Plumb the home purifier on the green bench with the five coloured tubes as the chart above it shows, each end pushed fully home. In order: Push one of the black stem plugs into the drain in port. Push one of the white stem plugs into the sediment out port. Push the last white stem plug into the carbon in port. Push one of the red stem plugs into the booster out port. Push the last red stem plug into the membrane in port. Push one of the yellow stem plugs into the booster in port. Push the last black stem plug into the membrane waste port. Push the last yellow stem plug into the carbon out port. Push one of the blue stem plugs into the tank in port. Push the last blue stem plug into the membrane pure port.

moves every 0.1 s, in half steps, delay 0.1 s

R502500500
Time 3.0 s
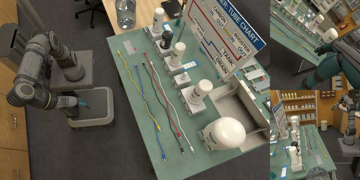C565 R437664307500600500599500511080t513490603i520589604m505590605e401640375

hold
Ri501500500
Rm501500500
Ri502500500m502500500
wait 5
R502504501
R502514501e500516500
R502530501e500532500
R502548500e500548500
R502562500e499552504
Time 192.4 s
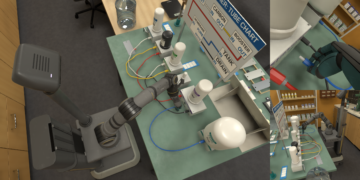C565 R568748339510599503532500405008t513531603i520552605m504550605e496681311

R527500510
R520500506
R513498505
hold
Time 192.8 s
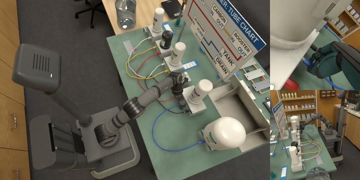C565 R572748340510599503532500405008t513531603i519552605m504550605e499684313

hold
R504500501
hold
hold
R502500501t503524489i498485495m500488494
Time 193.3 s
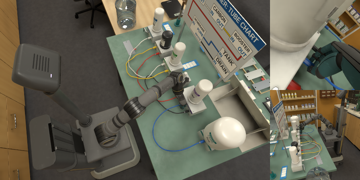C565 R573747341510599503532500405008t513531603i519552605m504550605e499685313

R505500503t504530484i498482493m500485492
R507500504t505531483i498481492
R507500504i497481492m501484492
R507500504
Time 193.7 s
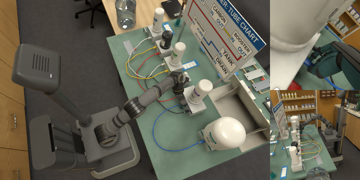C565 R573747341510599503532500405006t512531603i524551605m502549604e500685313

hold
R505500505
hold
Rt505532482i496480492m499483491
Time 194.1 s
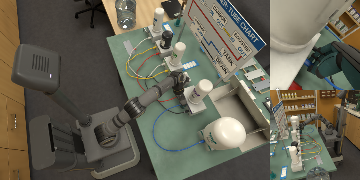C565 R573747341510599503532500405006t512532603i521551605m505550605e500685314

R505502505
R508502508
R511504514
R514504515
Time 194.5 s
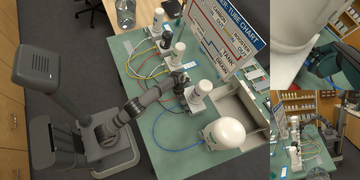C565 R574747341510599503531500405006t513532603i526550605m507550605e500686314

R516504517
R514504515
R516504517
R514504515t505532482m498481490
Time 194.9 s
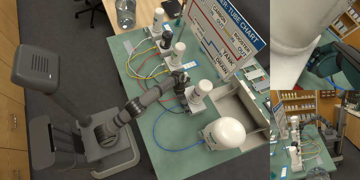C565 R575747341510600502530499405006t512532603i526550605m506550605e501687315

R511504512
R501504504
R493504496
R491504496
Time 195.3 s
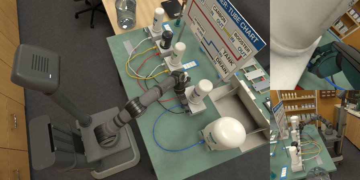C565 R575747341510599503531500405005t512531604i526550605m503549605e501686314

R491504498t505529485i491484494m501484492
R494502499t503525489i492486495m501487494
Rt502520492i493488496m500490495
Rt500515494i497489496m499492496
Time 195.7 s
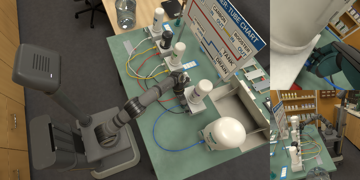C565 R574747341511599503532500405006t514531604i522550606m505549605e500685313

Rt500511497i497492498m500494498
Rt500507498i498493498m500496498
hold
R498502500t500504499i499497499m500499499
R500502500t499497499i499502499m500504499
Rt499492500i499506499m500508500
Rt499492500i500506499m500508500
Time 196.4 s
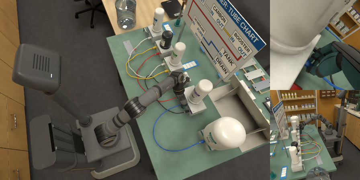C565 R574747341510599503532500405011t513528604i521552606m505551605e500685313

R498492499i500506499
R493478497i500503500m500502500
R487458495i500501500
R479440490500496500500
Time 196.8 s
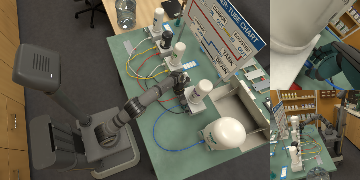C565 R573745341510599503532500405024t512521605i520558605m506558605e499684313

R466432485500488500500
R452432480499480502500
R434434474499468502500
R419436469499458504500
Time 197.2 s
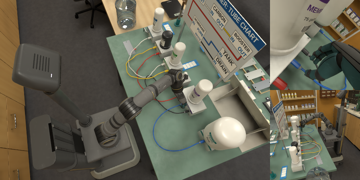C565 R567735339510599504539500408025t512521605i520558605m506558605e490676308

R407434464499450504500
R403434461497448505500
R401432461497446503500
R401434463497446503500
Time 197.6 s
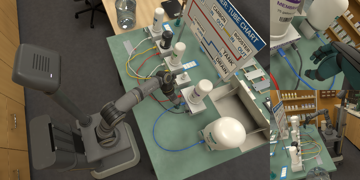C565 R552724333507600505564500423025t512521605i520558605m506558605e467666298

R408438466497450503500
R419446469497456505500
R441458477499466504500
R461472484499478502500
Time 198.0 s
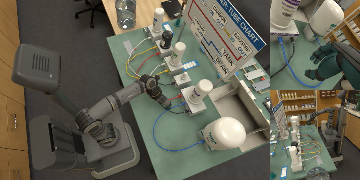C565 R536713327504600505583499445025t512521605i520558605m506558605e446666290

R482484492500488502500
hold
hold
R502500500
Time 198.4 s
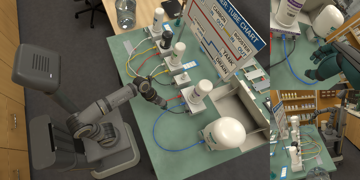C565 R532711326503600505587500451025t512521605i520558605m506558605e443667288

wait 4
R503500497
hold
hold
hold
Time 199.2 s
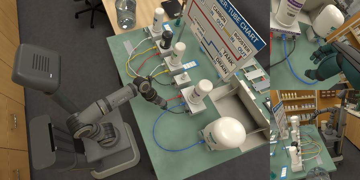C565 R533711326503600505587500451025t512521605i520558605m506558605e443667288

hold
hold
hold
hold
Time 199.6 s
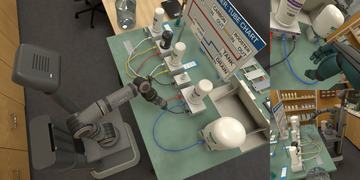C565 R533711326503600505587500451025t512521605i520558605m506558605e443667288

hold
hold
hold
hold
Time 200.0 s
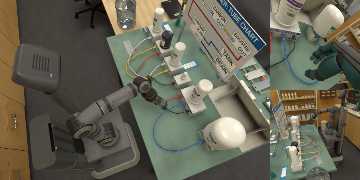C565 R533711326503600505587500451025t512521605i520558605m506558605e443667288

done
